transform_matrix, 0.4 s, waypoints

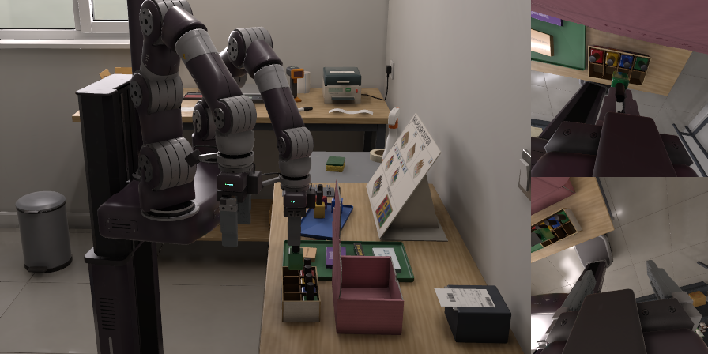R 258 -360 290, 0 0 -100, 0 -100 0, 94. L 331 -135 174, -1 1 -100, 18 -98 -2, 16. Base. Camera 558 -1494 821, -20 92 -34, 98 21 -1
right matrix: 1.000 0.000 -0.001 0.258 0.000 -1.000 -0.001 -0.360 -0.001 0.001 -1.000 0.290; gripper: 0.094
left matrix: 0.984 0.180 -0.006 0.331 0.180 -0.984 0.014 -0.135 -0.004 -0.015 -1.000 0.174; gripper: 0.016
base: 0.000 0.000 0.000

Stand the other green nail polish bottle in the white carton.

right matrix: 1.000 0.000 -0.001 0.258 0.000 -1.000 -0.001 -0.359 -0.001 0.001 -1.000 0.290
left matrix: 0.981 0.192 -0.002 0.333 0.192 -0.981 0.010 -0.187 0.000 -0.010 -1.000 0.163; gripper: 0.000
